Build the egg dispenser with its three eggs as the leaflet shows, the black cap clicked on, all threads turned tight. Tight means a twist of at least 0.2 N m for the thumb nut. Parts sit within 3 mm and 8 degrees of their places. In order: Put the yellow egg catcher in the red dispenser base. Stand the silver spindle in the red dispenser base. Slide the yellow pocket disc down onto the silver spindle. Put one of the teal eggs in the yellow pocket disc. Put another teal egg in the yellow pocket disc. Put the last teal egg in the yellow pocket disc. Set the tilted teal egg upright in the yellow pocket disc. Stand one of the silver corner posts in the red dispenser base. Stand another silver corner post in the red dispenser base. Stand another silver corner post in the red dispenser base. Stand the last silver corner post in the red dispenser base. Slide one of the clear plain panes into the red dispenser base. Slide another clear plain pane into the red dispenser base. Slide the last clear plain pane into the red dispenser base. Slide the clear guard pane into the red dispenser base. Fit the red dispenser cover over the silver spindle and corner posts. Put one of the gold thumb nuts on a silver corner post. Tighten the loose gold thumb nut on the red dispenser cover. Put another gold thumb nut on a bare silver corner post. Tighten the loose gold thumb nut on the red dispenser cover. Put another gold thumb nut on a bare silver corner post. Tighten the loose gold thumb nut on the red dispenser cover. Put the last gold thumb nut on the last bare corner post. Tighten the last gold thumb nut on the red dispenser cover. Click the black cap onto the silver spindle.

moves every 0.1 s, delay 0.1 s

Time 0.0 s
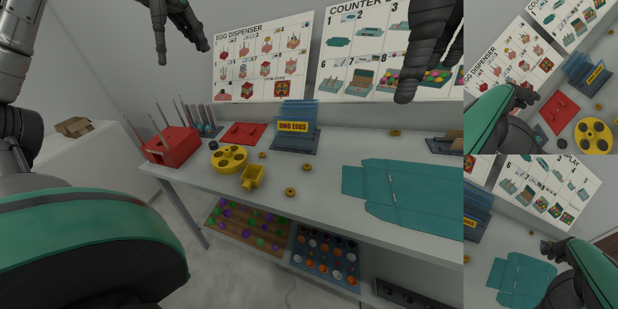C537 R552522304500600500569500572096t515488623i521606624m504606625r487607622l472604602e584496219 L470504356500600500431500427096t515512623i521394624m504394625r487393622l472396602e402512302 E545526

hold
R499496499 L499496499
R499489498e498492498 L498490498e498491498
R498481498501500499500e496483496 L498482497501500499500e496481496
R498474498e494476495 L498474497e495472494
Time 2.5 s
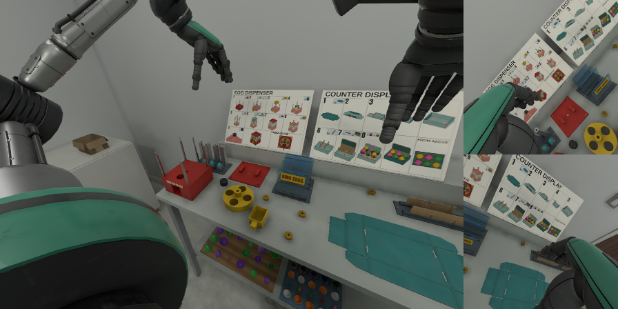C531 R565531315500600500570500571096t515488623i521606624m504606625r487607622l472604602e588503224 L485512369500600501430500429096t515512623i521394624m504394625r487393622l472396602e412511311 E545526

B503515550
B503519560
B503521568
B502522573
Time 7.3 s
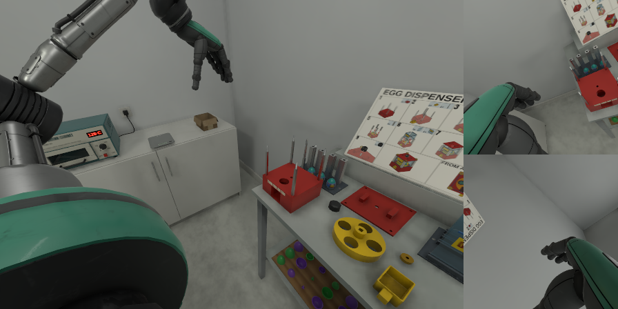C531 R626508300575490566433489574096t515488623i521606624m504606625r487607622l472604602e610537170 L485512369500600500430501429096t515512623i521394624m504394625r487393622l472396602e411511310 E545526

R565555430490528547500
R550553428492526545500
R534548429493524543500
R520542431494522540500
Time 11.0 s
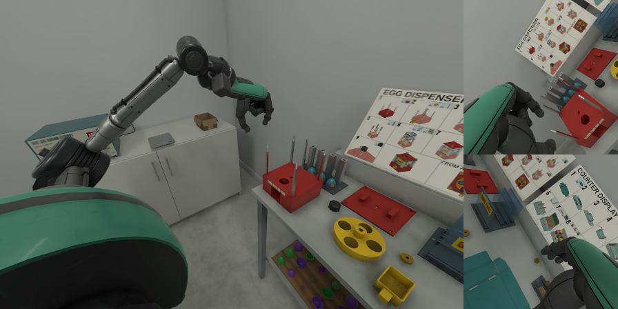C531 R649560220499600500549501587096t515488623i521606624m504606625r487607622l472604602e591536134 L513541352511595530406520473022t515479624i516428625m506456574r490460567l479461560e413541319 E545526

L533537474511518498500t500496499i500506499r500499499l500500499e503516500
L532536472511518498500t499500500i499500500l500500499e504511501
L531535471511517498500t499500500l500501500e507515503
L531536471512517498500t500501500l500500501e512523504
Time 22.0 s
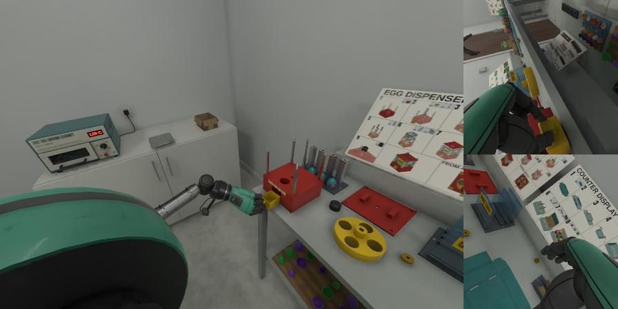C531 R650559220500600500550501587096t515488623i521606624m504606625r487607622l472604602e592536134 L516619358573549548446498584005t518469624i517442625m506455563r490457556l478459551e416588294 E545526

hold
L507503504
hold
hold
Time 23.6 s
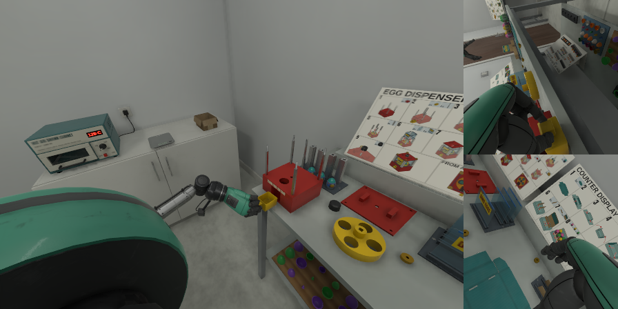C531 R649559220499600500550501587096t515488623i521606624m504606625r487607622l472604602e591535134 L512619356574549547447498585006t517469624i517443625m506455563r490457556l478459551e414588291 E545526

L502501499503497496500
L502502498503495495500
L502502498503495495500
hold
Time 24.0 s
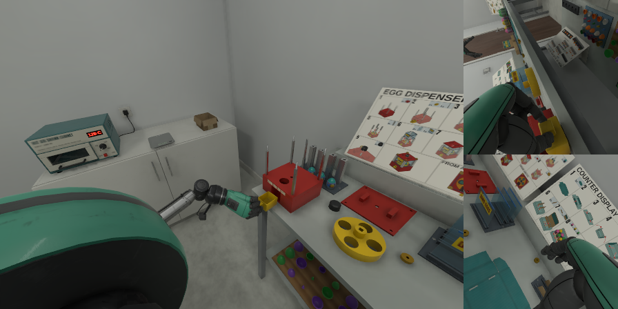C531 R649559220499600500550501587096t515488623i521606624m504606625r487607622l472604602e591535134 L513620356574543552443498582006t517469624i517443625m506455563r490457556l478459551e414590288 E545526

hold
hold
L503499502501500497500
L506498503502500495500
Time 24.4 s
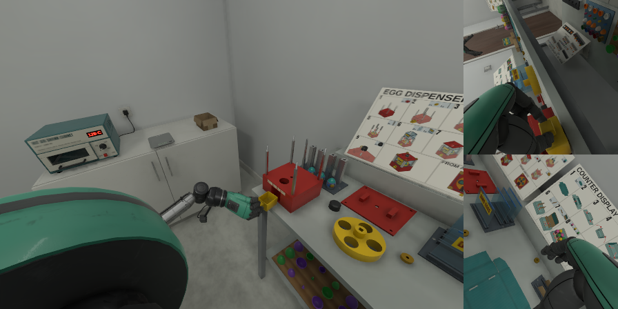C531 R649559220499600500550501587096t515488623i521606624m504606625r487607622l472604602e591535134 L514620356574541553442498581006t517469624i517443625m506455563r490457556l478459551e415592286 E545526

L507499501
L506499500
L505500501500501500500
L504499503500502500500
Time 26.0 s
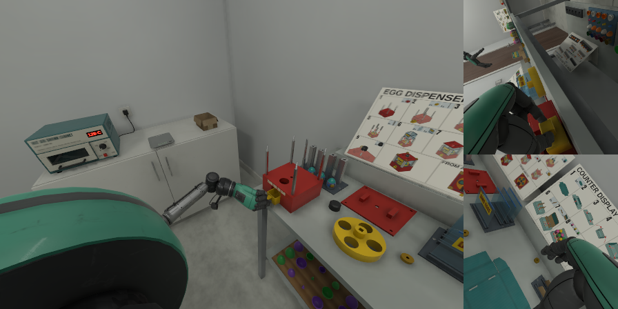C531 R649559220499600499550501587096t515488623i521606624m504606625r487607622l472604602e591535134 L523620364584536540457499590005t518469624i517443625m506455563r490457556l478459551e427593298 E545526

L513501507
L510501505
L506500503
hold
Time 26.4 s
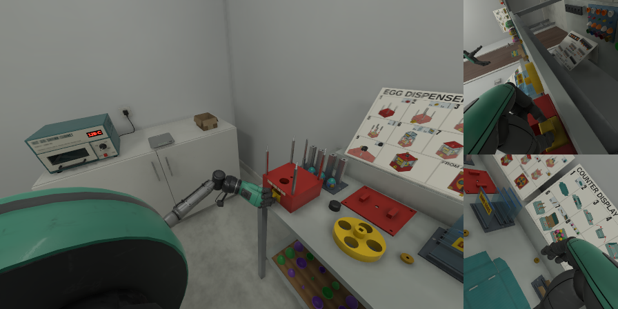C531 R649559220499600499550501587096t515488623i521606624m504606625r487607622l472604602e591535134 L528620367585535540458499591005t517469624i517443625m506455563r490457556l478459551e432593302 E545526

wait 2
Lt501486496i501514495
Lt500499500i500501500
Lt500501500i500499500
Lt500501500i501499500
Lt500501500i500498500
Lt500502500i500498500
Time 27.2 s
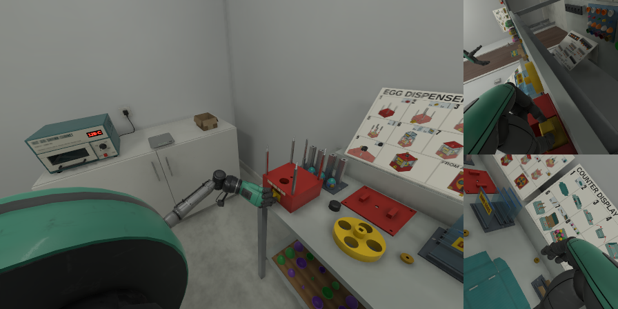C531 R649559220499600500550501587096t515488623i521606624m504606625r487607622l472604602e591535134 L528620367585535540457499590009t517472624i517440626m506455563r490457556l478459551e433594302 E545526

Lt499508500i499490500m500502503r500500503l500500502
Lt498514500i499485500m500501503r500501504l500501503
Lt498510500i499486500m500501508r500502507l501502506
Lt499504500m500501507
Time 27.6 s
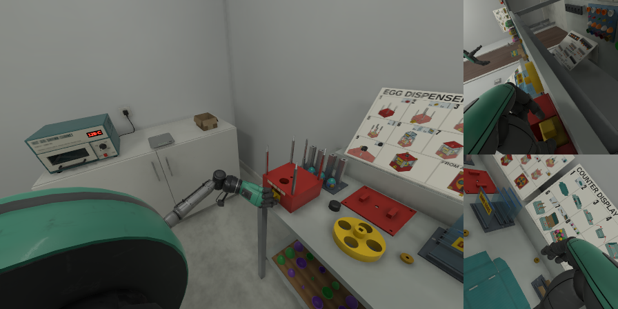C531 R649559220499600500550501587096t515488623i521606624m504606625r487607622l472604602e591535134 L528620367585535540457499591024t516482624i516429626m506456566r490458559l478459554e433594302 E545526

Lm500500506r500500503l500500503
Lm500500504r500500502l500500502
Lr500500502l500500502
hold
Lr500500502
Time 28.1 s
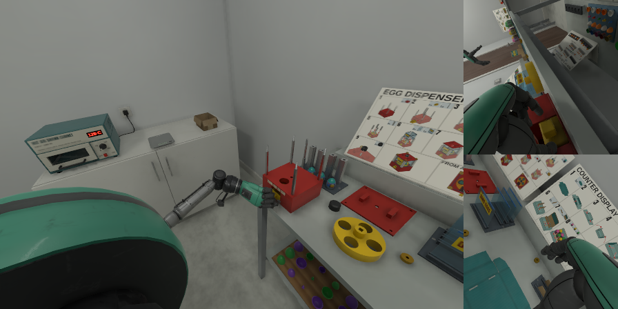C531 R649559220499600500550501587096t515488623i521606624m504606625r487607622l472604602e591535134 L528620367585535540457499590028t515483624i515423626m506457574r490459565l478461559e433594302 E545526

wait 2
L491499495
L482497490
L475494486e474495487
L474488485e472492487
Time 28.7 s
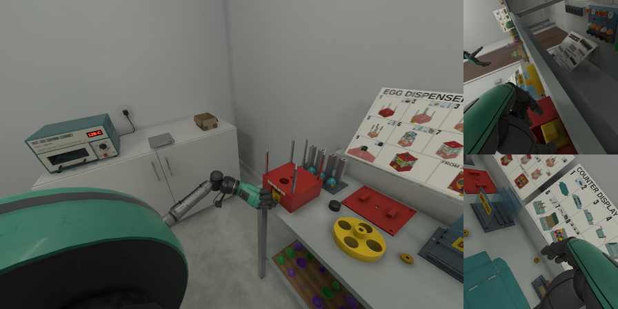C531 R649559220499600500550501587096t515488623i521606624m504606625r487607622l472604602e591535134 L524620365585535540457499590028t515483624i515423626m506457574r490459566l478461559e429593300 E545526

L485473491
L499458500
L508448505
L510445506e497483518
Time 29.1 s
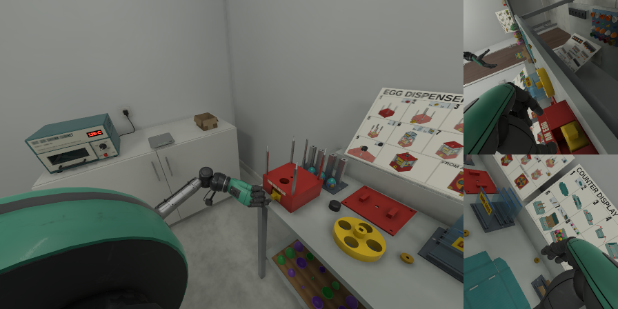C531 R649559220499600500550501587096t515488623i521606624m504606625r487607622l472604602e592536134 L519609361584535540457499590028t515483624i515423626m506457574r490459566l478461559e421589298 E545526

L510444506e499481520
L510444506e502481521
L510444506e504481521
L510446507e505480522
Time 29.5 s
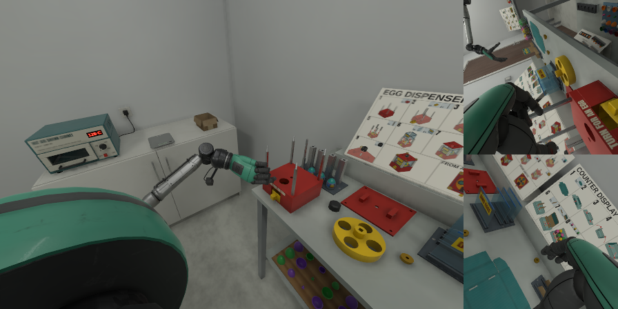C531 R649560220499600500550501587096t515488623i521606624m504606625r487607622l472604602e591536134 L523586364584536540458499591028t515483624i515423626m506457574r490459566l478461559e420582306 E545526

L510449506e506480521
L509455505e507481518
L506465504e506485513
L504476503e504490509
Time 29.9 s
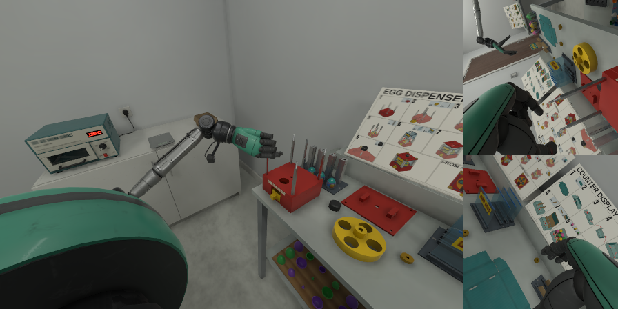C531 R649559220499600500550501587096t515488623i521606624m504606625r487607622l472604602e591535134 L527564366584536540458499591028t515483624i515423626m506457574r490459566l478461559e423573315 E545526

L502489501
hold
hold
hold
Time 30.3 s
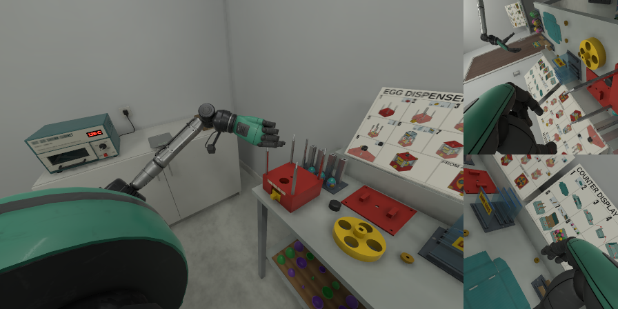C531 R649559220499600500550501587096t515488623i521606624m504606625r487607622l472604602e591535134 L528558367584536540458499591028t515483624i515423626m506457574r490459566l478461559e424570318 E545526

hold
B503505500
B507513500
L499501503 B512522500
B517531500
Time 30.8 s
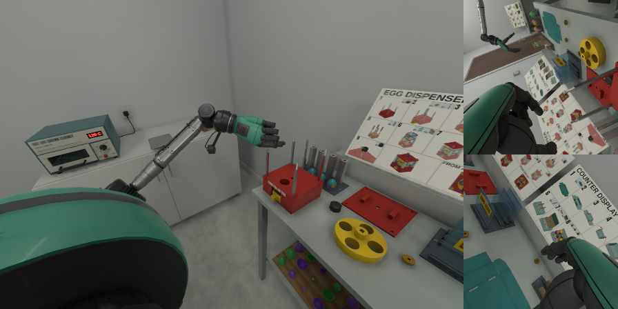C531 R649560220499600500550500587096t515488623i521606624m504606625r487607622l472604602e591536135 L528557367584535540458498591028t515483624i515423626m506457574r490459566l478461559e423570319 E545526

B523539500
B526546500
B529551501
B532556500
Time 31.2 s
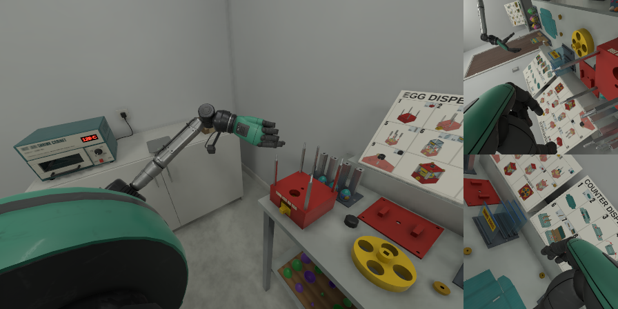C531 R649559220499600500550501587096t515488623i521606624m504606625r487607622l472604602e591536134 L528558367584535540458499591028t515483624i515423626m506457574r490459566l478461559e424570318 E545526

B534559500
B534561500
B534560501
B533559500
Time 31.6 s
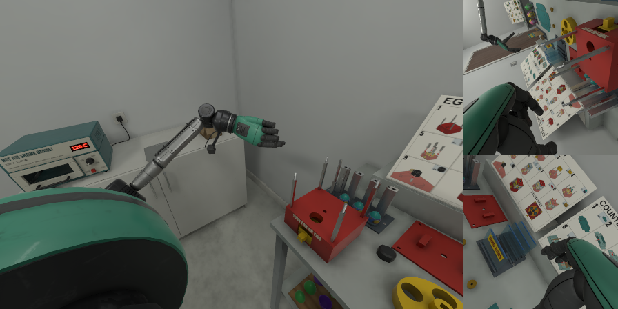C531 R649559220499600500550501587096t515488623i521606624m504606625r487607622l472604602e591535134 L528558367584536540458499591028t515483624i515423626m506457574r490459566l478461559e424570317 E545526

B531555500
B529551500
B526545500
B521538500
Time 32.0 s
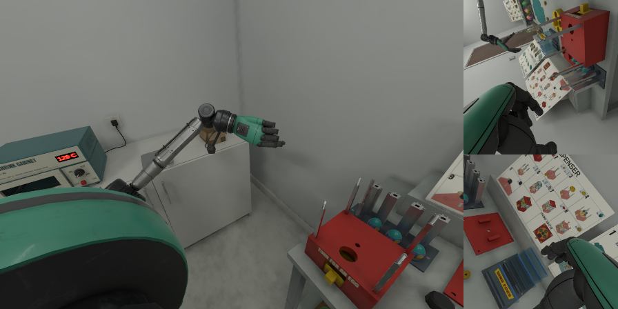C531 R649559220499600499550501587096t515488623i521606624m504606625r487607622l472604602e592535133 L528558367585535540458499591028t515483624i515423626m506457574r490459566l478461559e424570317 E545526

B516529500
B512520500
B507511500
hold
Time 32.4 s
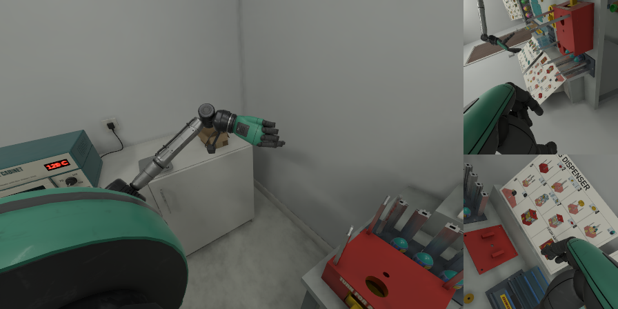C531 R649559220500600499550501587096t515488623i521606624m504606625r487607622l472604602e592535133 L528558367585535540458499591028t515483624i515423626m506457574r490459566l478461559e424570317 E545526

hold
hold
hold
hold
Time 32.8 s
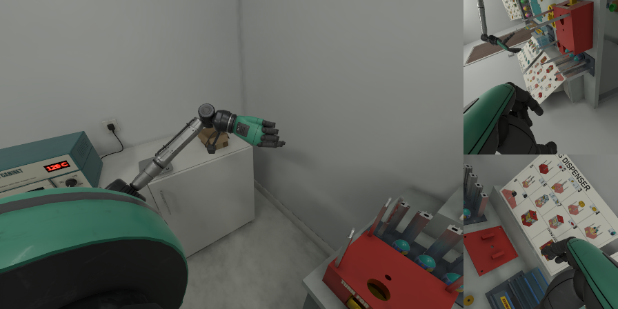C531 R649559220499600500550501587096t515488623i521606624m504606625r487607622l472604602e591536134 L528558367585535540458499591028t515483624i515423626m506457574r490459566l478461559e424570318 E545526

hold
hold
hold
E492502
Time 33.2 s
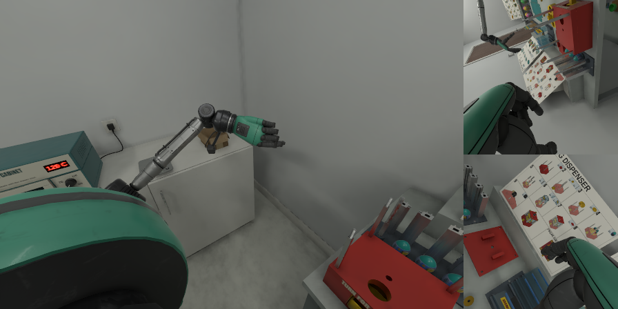C531 R649559220499600499550501587096t515488623i521606624m504606625r487607622l472604602e591535134 L528558367584535540458499591028t515483624i515423626m506457574r490459566l478461559e424570317 E545526

E470509
E437519
E403529
E378537
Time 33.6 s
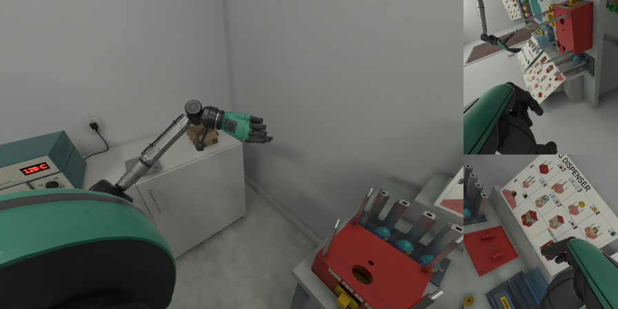C533 R649558235499600499541501591096t515488623i521606624m504606625r487607622l472604602e600534144 L513557369580535548449499586028t515483624i515423626m506457574r490459566l478461559e415569309 E540528

E366540
E371539
E390533
E424523
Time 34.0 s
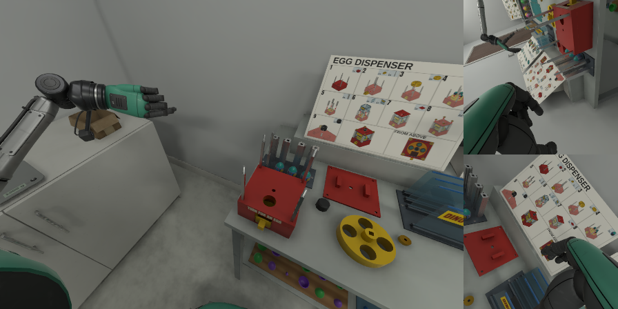C544 R623554311500600499489501599096t515488623i521606624m504606625r487607622l472604602e628530207 L438553357544535582412499548028t515483624i515423626m506457574r490459566l478461559e384565256 E509537

hold
hold
hold
hold
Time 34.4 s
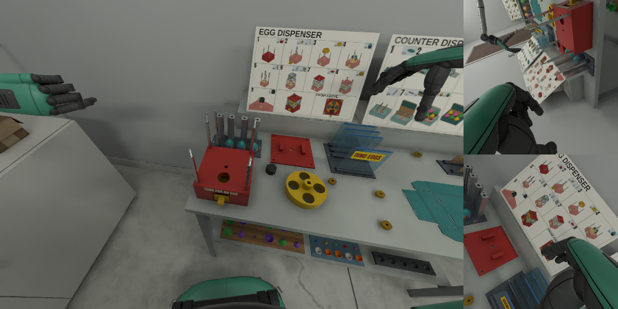C548 R597552341500600499464501593096t515488623i521606624m504606625r487607622l472604602e628528241 L407551338522535591403499524028t515483624i515423626m506457574r490459566l478461559e380563226 E494541

hold
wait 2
L506503507495497497500t500495500i500505500
L513507516489494493500
L521510526482490488500t500495500i500505500
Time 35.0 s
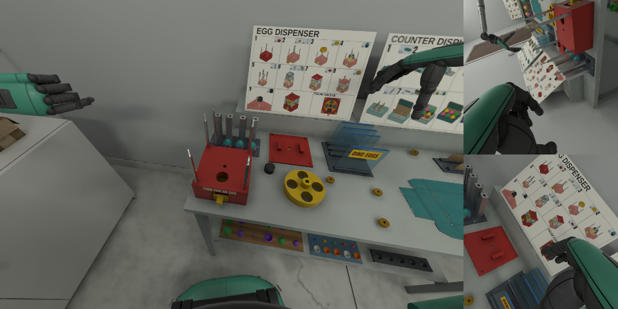C548 R597552341500600499464501593096t515488623i521606624m504606625r487607622l472604602e628528242 L407551339521538590402501522027t515482624i515424626m506457574r490459566l478461559e380563227 E494541

L526513533478488485500t500496500i500506500
L529515537475486483500t500496500
L530516538474485482500t500496500
L531516537474485482500i500504499
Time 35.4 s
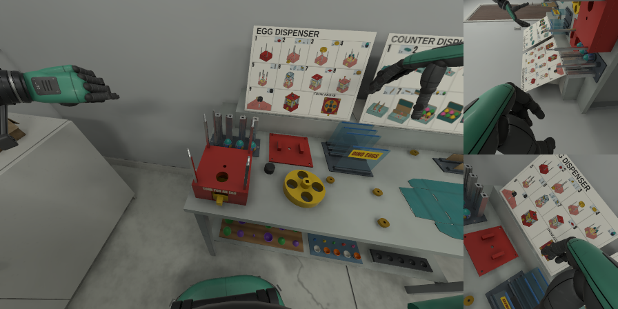C549 R597552341500600499464501593096t515488623i521606624m504606625r487607622l472604602e628528242 L417558351517560578403525502017t516476624i515432626m506457574r490459566l478461559e382562239 E494541

L532516534474485483500t500490498i501511497m500500498r500500498l500500499
L533516530474485483500t500499500i500502500m500499500r500501500l501500500
L534517526474485483500i499497501m500500501
L536518521474485482500t499504501r500500501l500500501
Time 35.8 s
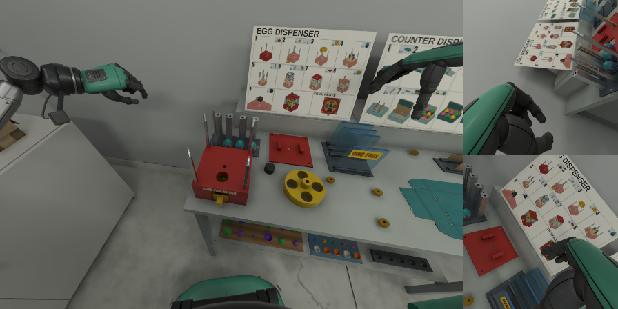C549 R597552341500600499464501593096t515488623i521606624m504606625r487607622l472604602e628528242 L430566365521581555416543468006t516469623i516439624m506457573r490460565l479461559e390562255 E494541

L538518516474485482500
L539518511474484483500
L541519507474484483500e515501514
L543520501474485483500
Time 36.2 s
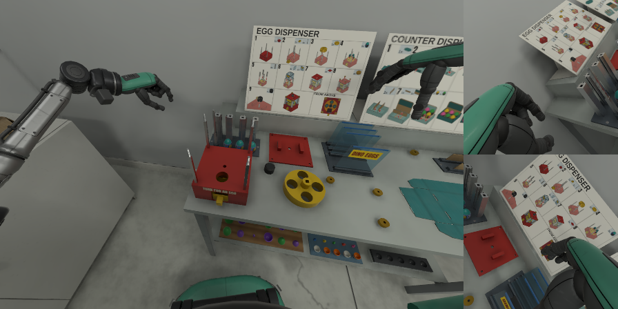C549 R597552341500600499464501593096t515488623i521606624m504606625r487607622l472604602e628528242 L446574372535589527438544435013t515473624i515434626m507457575r490460566l478461560e398563265 E494541

L544519497474485482500
L545521494474485482500
L544521493474486483500
L542520493475486484500
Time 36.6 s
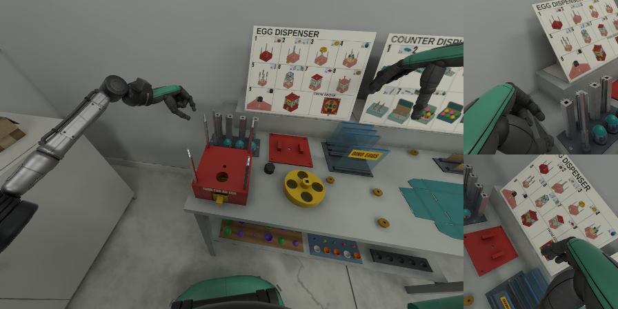C548 R597552341500600499464501593096t515488623i521606624m504606625r487607622l472604602e628528242 L465583371555583503465527410013t515473624i515434626m507457575r490460566l478461560e405565269 E494541

L538519494477487485500
L527517495484491489500
L514514497492495494500
L505509499
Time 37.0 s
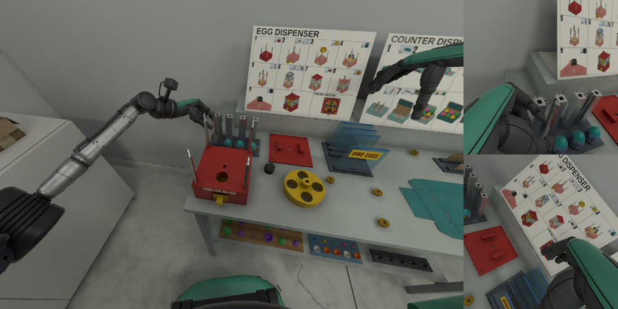C548 R597552341500600499464501593096t515488623i521606624m504606625r487607622l472604602e628528242 L481590368572568490484502401013t515473624i515434626m507457575r490460566l478461560e411570271 E494541

hold
hold
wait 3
L499499500
hold
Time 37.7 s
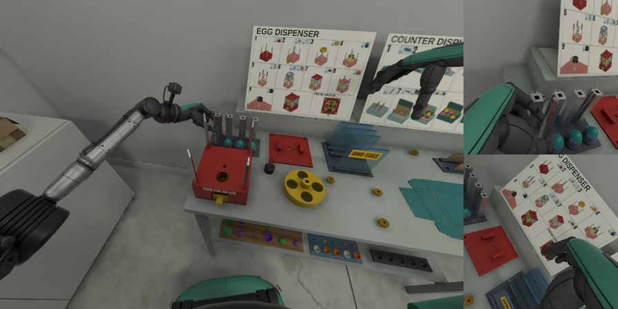C548 R597552341500600499464501593096t515488623i521606624m504606625r487607622l472604602e628528242 L482593368574567490486500401013t515473624i515434626m507457575r490460566l478461560e412571270 E494541

hold
hold
L499508499499500500500
L498517499e500502499
L498521499499500500500
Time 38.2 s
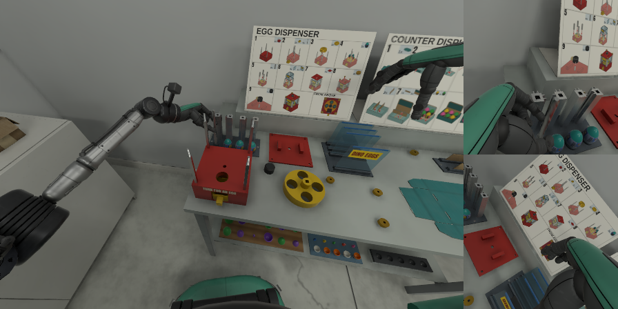C548 R597552341500600499464501593096t515488623i521606624m504606625r487607622l472604602e628528242 L482593368574567490486500401013t515473624i515434626m507457575r490460566l478461560e412571270 E494541

L497518500
L499511499
hold
hold
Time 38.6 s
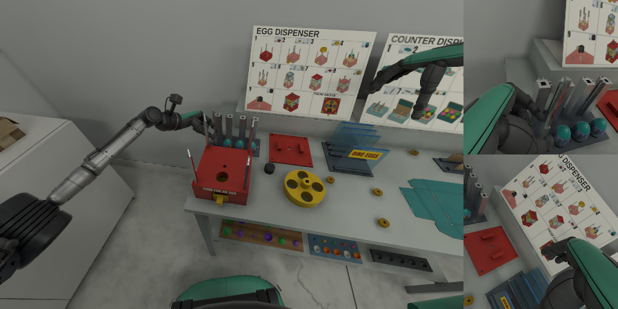C549 R597552341500600499464501593096t515488623i521606624m504606625r487607622l472604602e628528242 L481601367574567489486499401013t515473624i515434626m507457575r490460566l478461560e413573269 E494541

Lt500496500i500503500
Lt500494500i500506500
Lt500494500
Lt500495500i501506500
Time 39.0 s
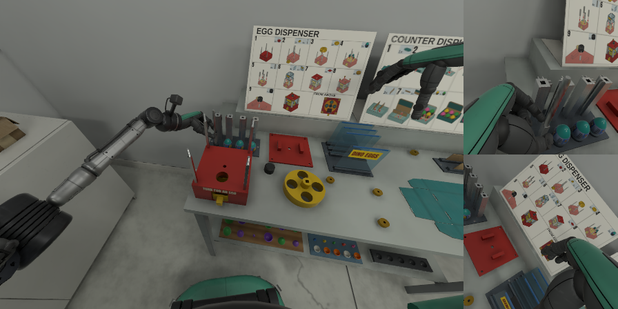C548 R597552341500600499464501593096t515488623i521606624m504606625r487607622l472604602e628528242 L481601367574567489486499401007t515469625i515438626m507457575r490460566l478461560e413573269 E494541

Lt500495500i501506500
Lt500495500i501506500
Lt500495500i501506500
Lt500496498i500505498
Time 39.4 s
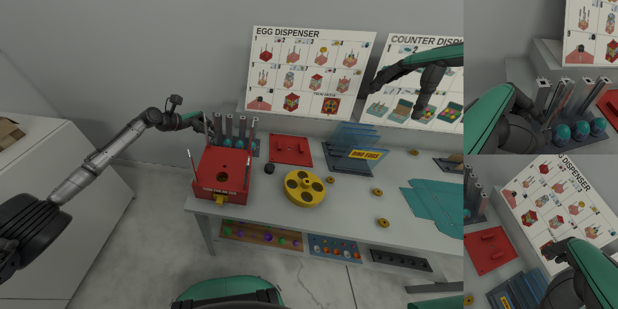C548 R597552341500600499464501593096t515488623i521606624m504606625r487607622l472604602e628528242 L481601367574567489486499401000t515465625i516443626m506457575r490460566l478461560e413573269 E494541

Lt501491497i502510496m500500497r500500498l501500498
Lt502486495i503515494r500500497
Lt502485495i503515494m500500497r500500497l501500497
Li502515494m500500497r500500497
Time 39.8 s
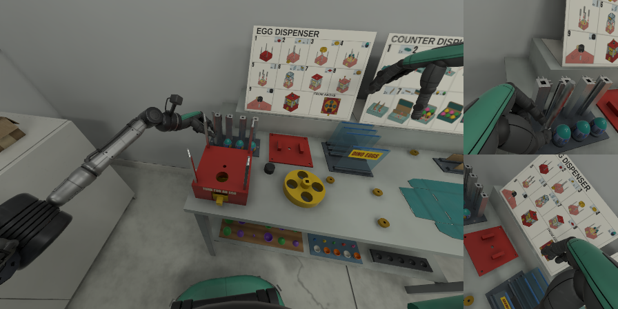C549 R597552341500600499464501593096t515488623i521606624m504606625r487607622l472604602e628528242 L481601367574567489486499401000t515464624i517444626m506457572r490460564l479461558e413573269 E494541

Lm500500497r500500497l501500498
Lm500500497r500500497l500500498
Lm500500497r500500497l500500498
L500498500
L499492500m500500497r500499497l500499498
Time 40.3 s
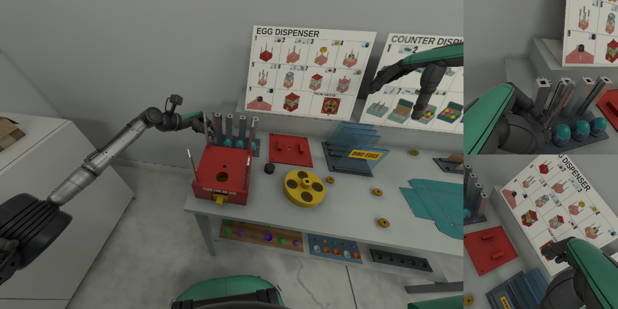C549 R597552341500600499464501593096t515488623i521606624m504606625r487607622l472604602e628528242 L481601367574567489486499401000t515464624i517444626m507457567r490460560l479460555e413573269 E494541

L499484500
L499479500m500500497r500499498l500499498
L498477498
L494476495499501498500t503485495m500499498r500499499l500499498
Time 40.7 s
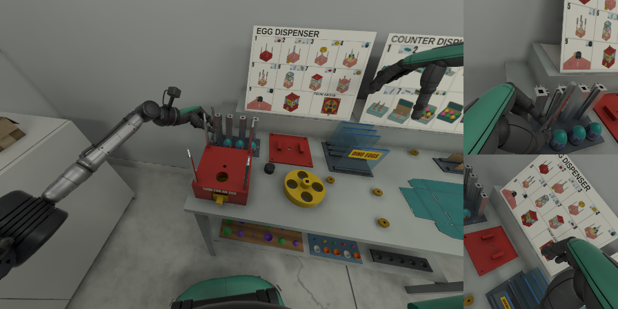C549 R597552341500600499464501593096t515488623i521606624m504606625r487607622l472604602e628528242 L481596367574567489486499401000t515464624i517444626m507456565r490459558l479459553e411571270 E494541

L488475492499501497500
L480471486498501495500
L474467481498502493500r499499499
L473465475498502493500
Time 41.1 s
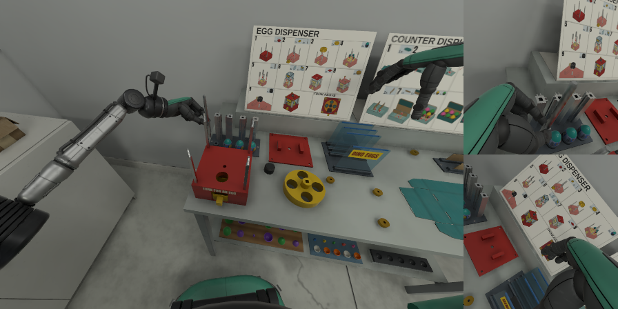C549 R597552341500600499464501593096t515488623i521606624m504606625r487607622l472604602e628528242 L475583362577562487485498401000t515464624i517444626m507455563r490458557l478458551e406569267 E494541

L476465470497502494500
L485470462496503498500e472490477
L495477455496503501500e472488476
L506486450496502505500
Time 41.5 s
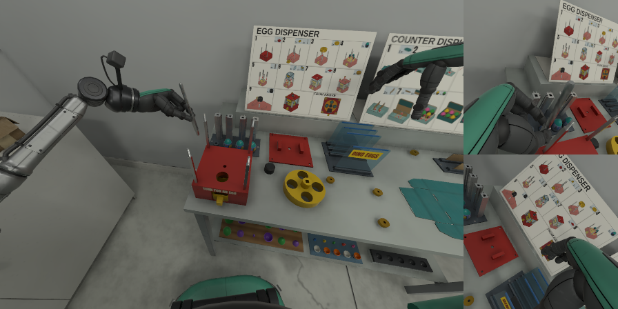C549 R597552341500600499464501593096t515488623i521606624m504606625r487607622l472604602e628528242 L467570348580558483482495402000t515464624i517444626m507455563r490458556l478458551e395566258 E494541

L516493451496502507500
L528502458498501507500
L538509468502499505500
L542513482505498503500
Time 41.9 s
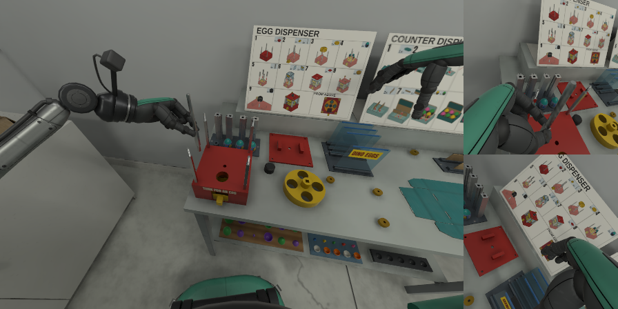C549 R597552341500600499464501593096t515488623i521606624m504606625r487607622l472604602e628528242 L476569330574564481483490402000t515464624i517444626m507455563r490458556l478458551e387562250 E494541

L540516494506498501500
L531517500505498500500
L519516500504499499500
L509515500
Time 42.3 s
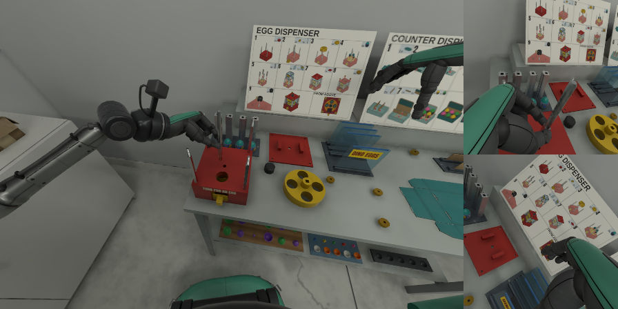C549 R597552341500600499464501593096t515488623i521606624m504606625r487607622l472604602e628528242 L491576327573567488486497401000t515464624i517444626m507455563r490458556l478458551e391567252 E494541

L502514500501499500500
L500510500
hold
hold
